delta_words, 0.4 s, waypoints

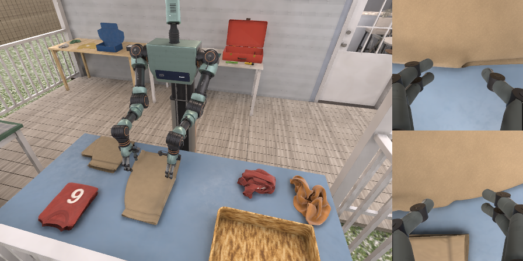R -363 893 877, 12 99 -2, -21 0 -98, 72, tips 0 -45 145, 12 44 146, -12 44 146. L -129 893 826, -12 99 2, 21 0 98, 72, tips 0 45 146, 12 -44 146, -12 -44 147. Base. Camera 1761, 1 59 81, 100 -1 0

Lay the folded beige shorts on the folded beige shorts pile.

R down 59 near 1 tipaway 1 tipleft 3 open 1t500500500i500500500m500500500 L left 8 down 60 tipright 3 open 1t500500500i500500500m500499500
